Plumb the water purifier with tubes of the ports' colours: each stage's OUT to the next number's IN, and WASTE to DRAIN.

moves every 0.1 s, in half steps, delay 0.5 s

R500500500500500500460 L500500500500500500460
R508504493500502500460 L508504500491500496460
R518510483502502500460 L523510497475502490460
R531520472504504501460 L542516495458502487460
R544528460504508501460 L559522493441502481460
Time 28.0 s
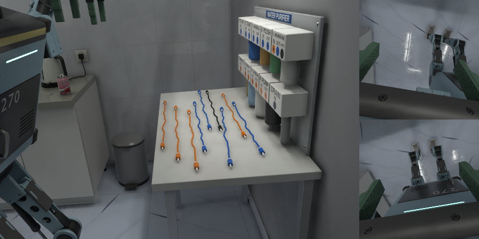C522 R421511468500600500498500400110e415474393 L419519547500600500497500400110e362481596

R549534453504510499462 L566524488431500479464
R546536451504510499500 L567522486429500478500
R542538448504508499500e502528445 L560520480429498480500
R540542447504508499500e498528446 L553522475427496486500
R536544447503508497500 L546522467426496492500
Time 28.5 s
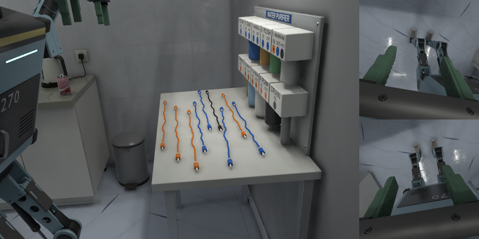C522 R426514464499600502495502400059e416477389 L425521546507597477495478403057e363489602

R532546446501508496500 L539522463425494498500
R528548447501510494500 L530520455427492506500
R526552446500510492500 L528522449427492515500
R524552446498510489500 L534524440435492527500
R522554446499510487500e480526451 L542530431442492540500
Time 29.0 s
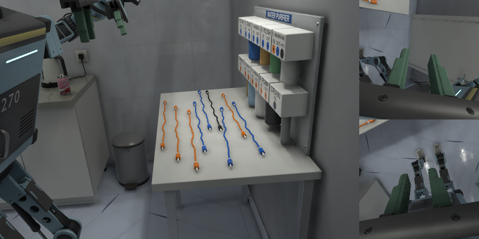C522 R438525450501600506487506401028e418485375 L442527541522559422488422438028e368527614

R522556447499512487500e479524454 L550540423456494552500e544558467
R522556447497516485500 L554552414471500559500e563544465
R521558449495518485500 L555564410488504565500e577526466
R521558451495520487500 L549570408506508567500e585504468
R520560455497522487500 L538574412521512564500
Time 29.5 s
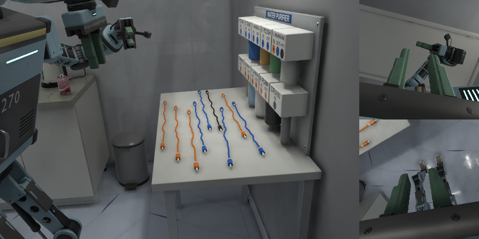C522 R445538436509599506478508403028e416494361 L451533528525503403504400498028e371561609

R520560455497524487500 L528572418534512561500
R520562457494526489500 L520574429544510559500
R519562459494530490500 L513572441553506555500
R517566461494532490500 L506572456559502548500
R514568462494534489500e507524495 L501574469565496541500
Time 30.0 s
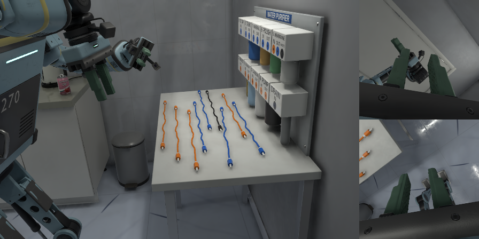C522 R451554422522598500464508407028e411501350 L465548504523503403558419511028e389571600

R514568464494538489500e512524501 L495576485568490534500
R514568466494542489500e519526508 L492578498570486526500
R511570470494546490500e524528511 L487586512571482522500
R510562474494546490500e527526518 L487580522571480514500
R505564477495546493500e529526525 L481584533572480510500
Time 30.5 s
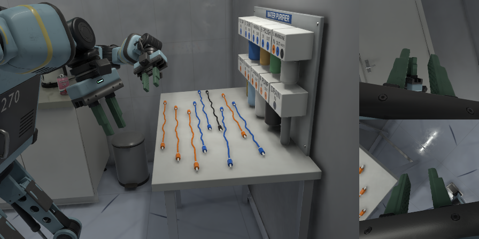C522 R456572411530595488441509419028e410509346 L468568487504552415590460480028e413560590

R500566480495548493500e528532521 L477582540573480504500
R496568483495548495500e529538525 L475580548573480496500e533482444
R493566486495548495500 L474572554572480489500e529486445
R490560488497544495500 L478558553565484484500
R488554491497538497500 L482544545553488481500
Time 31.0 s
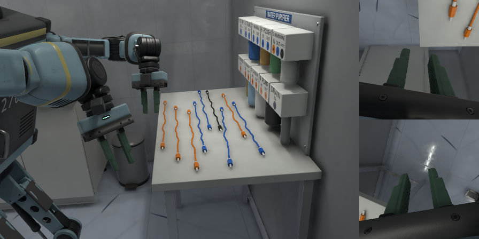C522 R459590403530591471415512449028e416516349 L466590489498593464598495480028e428550576

R489540494497530497500 L488526534541492480500e517486459
R490530498498520498500 L492518527530494484500e516470463
R492518498498512500500 L494510517519496490500e512476474
R496508499
R500502500500502500500 L500500502502500500500
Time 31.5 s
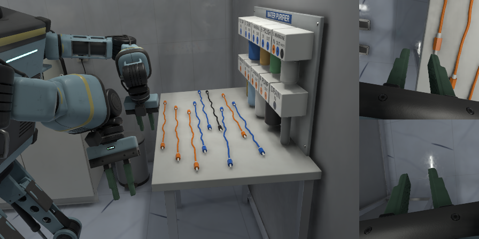C522 R457607398518588456402515489028e423526355 L459610502506596528600495496028e436546562

L502498500
R500500500
B501501500
B503503500
L500500500 B506507501
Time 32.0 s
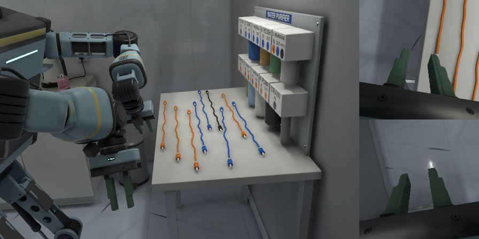C522 R455613398513587452401516502028e425531358 L458613507514587546599485498028e440543554

B509512501
B513516501
B516519501
B519522501
B522525502
B524528502
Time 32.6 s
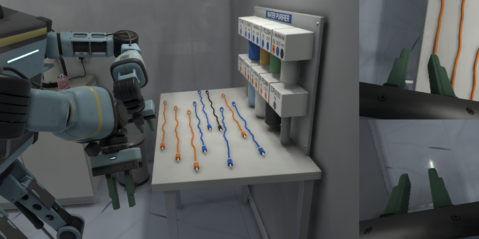C522 R456613399513587453401516502028e427531359 L459613508514587547599486498028e441542556

B526530502
B527533502
B529535503
B531536503
B532537503
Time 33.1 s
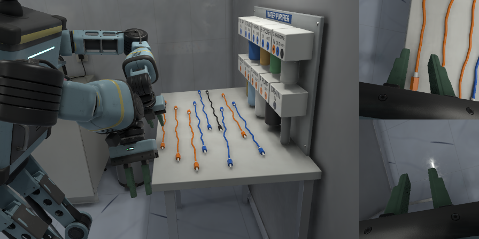C522 R466613410513587453401516502028e437531370 L468613520513587547599486498028e450542567

B532538502
B533539502
B533539503
B532539503
B532537503
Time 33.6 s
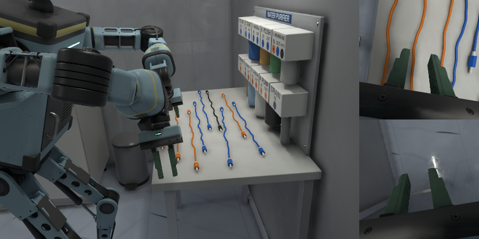C522 R482613429514587453401516501028e453531389 L483613539513587547599486499028e465542585

B531536502
B529535502
B527533502
B526530502
B524528502
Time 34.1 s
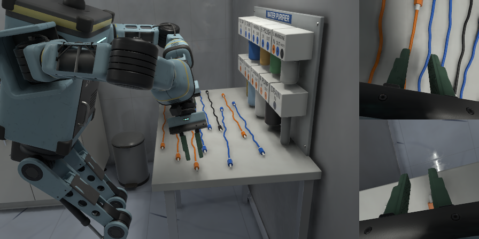C522 R501613451514587453401516500028e472531410 L501613561512587547599486500028e482542607

B521525502
B519522502
B516519502
B513515501
B509511500
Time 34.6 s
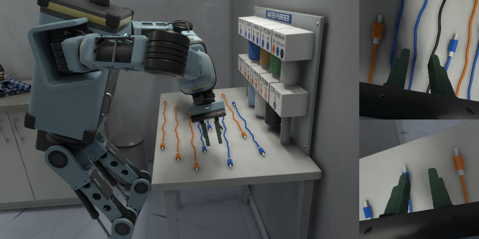C522 R517613471514587453401516499028e489531429 L516613580512588547599486501028e497542626

B506507500
hold
hold
hold
E497504
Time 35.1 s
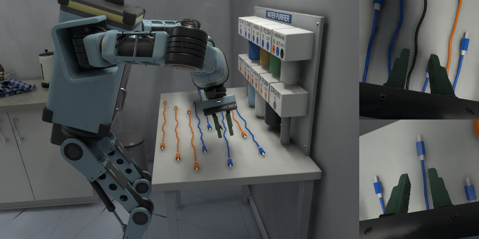C522 R527613483515587453401516499028e499531442 L526613592512588547599486502028e506542638

E484524
E466552
E451574
E449576
E463556
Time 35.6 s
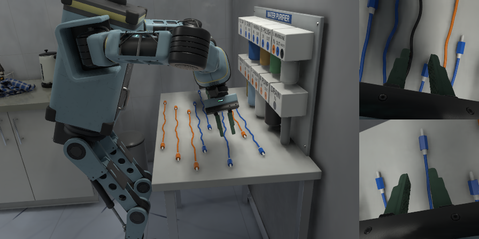C522 R529613484515587453401516499028e500531443 L527613594512587547599486502028e507543640

hold
hold
hold
hold
hold
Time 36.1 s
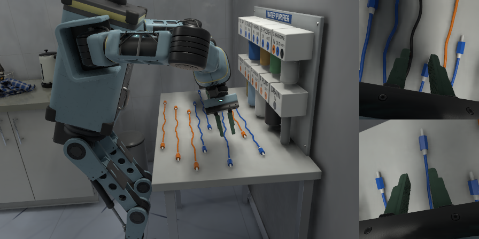C522 R529613484515587453401516499028e500531443 L527613594512587547599486502028e507542640

hold
R524500502 L522502502
R550502505500498502500 L546502505500500502500
R568504509 L564504507500498502500
R574504509500498502500 L568504507500498502500
R564502507 L558504507
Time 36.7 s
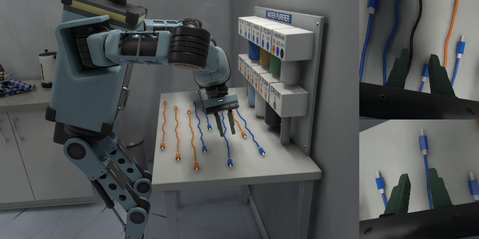C522 R529613485515587453401516499028e500531443 L527613594512587547599486502028e507542640

R548500505502498500500 L542502505
R526500502 L522500502500500500500
hold
R500500500
hold
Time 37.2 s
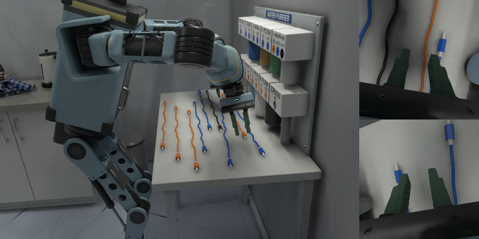C522 R544614486514587453401514497028e504532449 L541614595510588547599488503028e508542638

R504506500500500500494 L504506504500500500494
R530536504498498502500 L530532514
R552566509498498504500 L552558527502498500500
R542560505 L542556525
R518536494500498500500 L518534516
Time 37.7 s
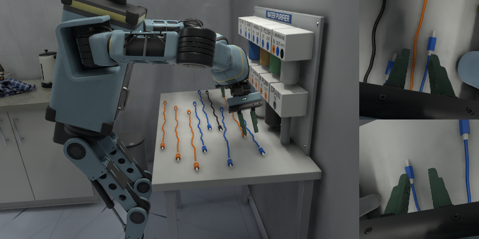C522 R548614487514588454401514497028e505533451 L545614596509588547599488503028e508542636

R504524486 L502522512
R500524486 L500522514
R504520488 L502522510
R504516492 L502516508
R502510496 L500508504
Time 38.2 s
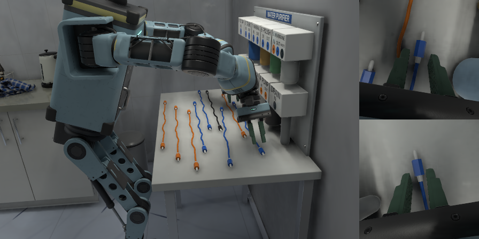C522 R557626487513587453401512495022e508540458 L553624601509587548599488504022e508548634

R500504498 L500506504
hold
hold
R500502500500500500478 L500506504500500500478
hold
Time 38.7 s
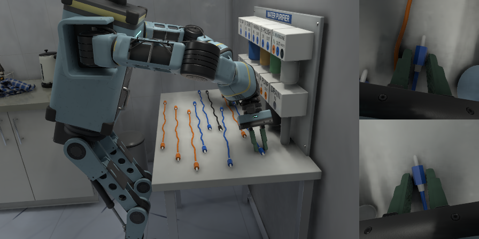C522 R557630485513587453401512495022e507543458 L553628603509587548599488504022e507550634

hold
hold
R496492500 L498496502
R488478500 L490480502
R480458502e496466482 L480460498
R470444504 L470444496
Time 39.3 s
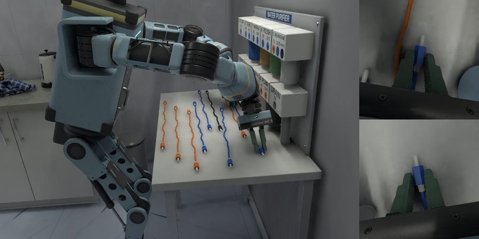C522 R557630485513588454401513495016e507543458 L553629603509588547599488504015e507550634

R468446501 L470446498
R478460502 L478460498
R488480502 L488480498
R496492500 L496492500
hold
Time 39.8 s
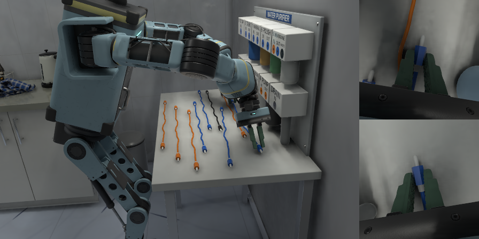C522 R554624485514587454401513495015e506537454 L550623603509588547599487504016e507546638

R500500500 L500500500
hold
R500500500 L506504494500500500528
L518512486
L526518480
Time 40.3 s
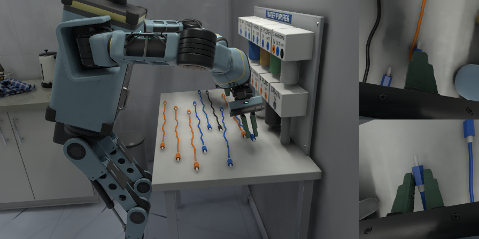C522 R549617485513587453401513495015e505534452 L546615603509587548599488504000e507543641

L526518478
L520514484
hold
hold
hold
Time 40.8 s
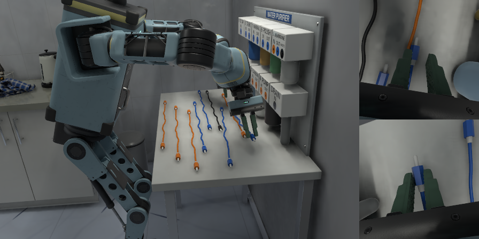C522 R549616485513587453401513495015e505534452 L548617601509588548599488504028e507544639

L486516506498500514494
L474534512498498524500
L480540516500498518500
L492532516
L498524512
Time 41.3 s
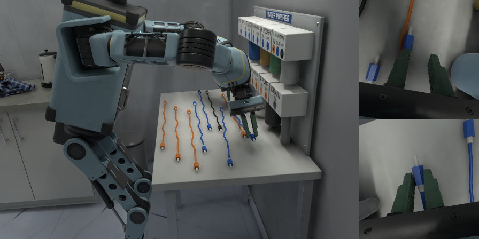C522 R549616485513587453401513495015e505534452 L551619598509588548599488504028e509546633

L500516510
L500508504
L500508504500500500478
hold
L502508504
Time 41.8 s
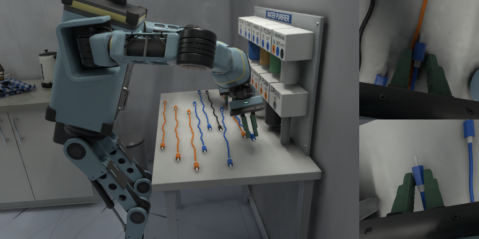C522 R549617485513587453401513495015e505534452 L548627601498588547600500505022e508550634

hold
L500506504
L494492504
L484476502
L474454498
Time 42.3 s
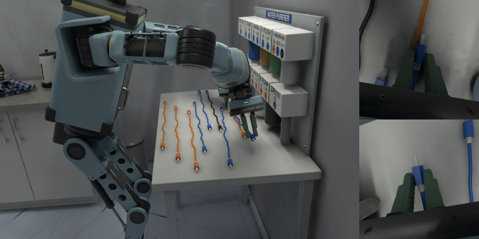C522 R549617485513587453401513495015e505534452 L547628602498588547600500505015e507551634

L470442496
L474450496500498502500
L482468498
L492486500
L498496500
hold
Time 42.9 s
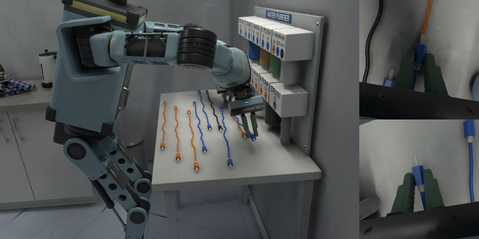C522 R549617485513587453401512495015e505534452 L544623602498588547600499505015e507548637

hold
hold
R498480524502488498500 L504476516500512500500
R495458550504474498500 L507450532500526498500
R495438574504462496500 L509426544500536498500
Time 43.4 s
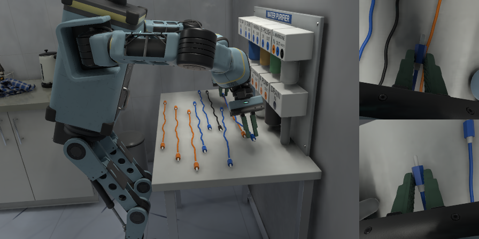C522 R549617485513587453401513495015e505534452 L540615601497588547600500505015e507544640

R495430588504456496500 L507418550502542500500
R498424596504454496500 L509414550502544500500
R500426598506454496500 L507418546502546500500
R502426600506456496500 L507420540502546500500
R504426602506456494500e507456540 L505420538502546500500
R504428602506456494500 L505422536502546500500
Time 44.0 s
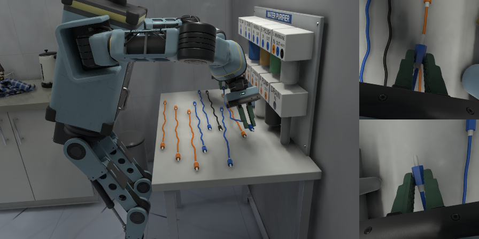C522 R549609494523588458403515479015e506529453 L541606607506588546599499489015e505537648

R504428604504458496500 L505426534502546498500
R504428606504458496500 L506428530502546498500e449468545
R504432606506458496500 L508434526502546500500
R504434606506458496500 L508438520502546500500
R502438608506458496500 L508444516502546498500
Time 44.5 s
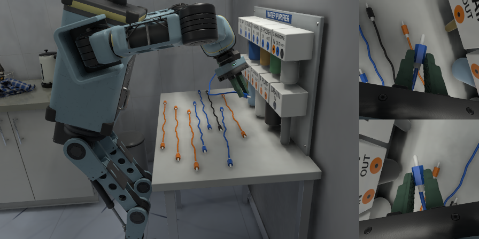C522 R549588521541588476422521441015e508518462 L543583619526588540585499448015e494524664

R500440608506460494500 L510448512502544498500
R500444602506462494500 L510456506502542500500
R502450594504464496500 L510460502502538500500
R503454588504466496500 L510464498502534500500
R501458580504468496500 L508468498500530498500
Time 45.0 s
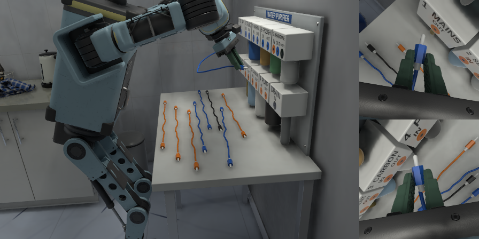C522 R550569550549587499451526417015e509510475 L545564627542587527555499417015e481517677

R501462574504472496500 L508470496500526498500
R499468564504476498500 L506474496500522500500
R499476552504480498500 L506480496502518500500
R502486528502488498500 L504490498500512500500
L502498498500504500500
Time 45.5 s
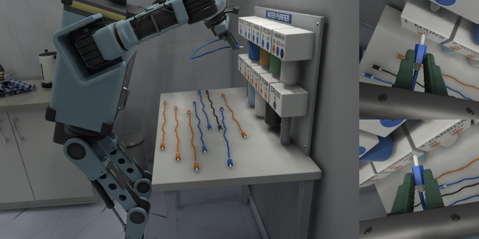C522 R550555576549585520484531406015e509507489 L547552628550586510521500402015e473516682

hold
hold
R500500500 L498500500
hold
hold
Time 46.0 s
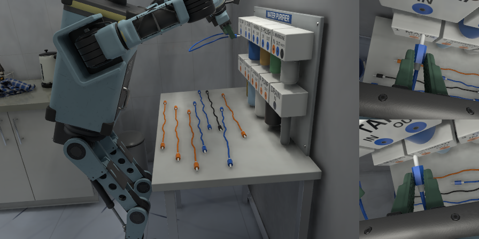C522 R550547592546583532504534406015e509507498 L549546627552586501501500400015e471515684

R518504490500498500500 L520500510
R536506483500496500500 L538500519e510494490
R538506485e502504492 L540500513500500502500
R528502494 L530498504
R518498500 L520498500
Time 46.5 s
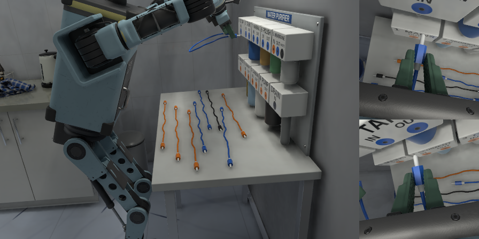C522 R550547592546583532504534406015e509507498 L548546627552586501501500400015e471515684

R514500502 L514502500
R524500500500502498500 L522500500500500496500
R534500499500504496500 L530500502500500494500
R526502498 L524502502
hold
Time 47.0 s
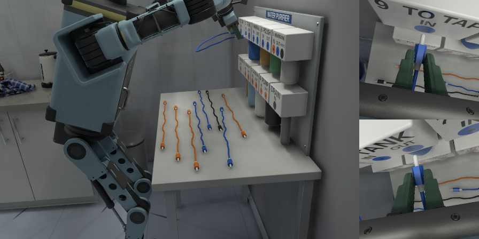C522 R557548589546583533506534406015e509508497 L556546630551586500501500400015e474514682

hold
R514500498
R516500496 L516500502
R528500494502504496500 L522498504500498498500
R540500491502508494500 L528496504500498500500
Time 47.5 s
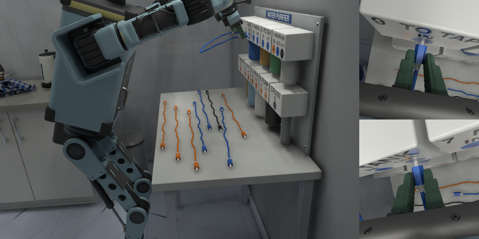C522 R561548589546583532505534406015e509509499 L559546630552585500501500400015e476514680

R550500489500508492500 L534498505
R556500487500508490500 L540498507500498492500
R556502489500508488500 L540502507500498488500
R548506491500508490500
R542506491 L534502505500498492500
R540506489500504494500 L530502504500498494500
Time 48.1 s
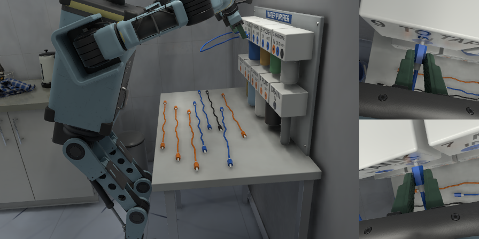C522 R562548589546582532504535406015e509510500 L560546630550587500501500400015e477514679

R540506489500504496500
hold
hold
R520504494500502498500 L514500502500500498500
R502502500500500500500 L502500500500500500500
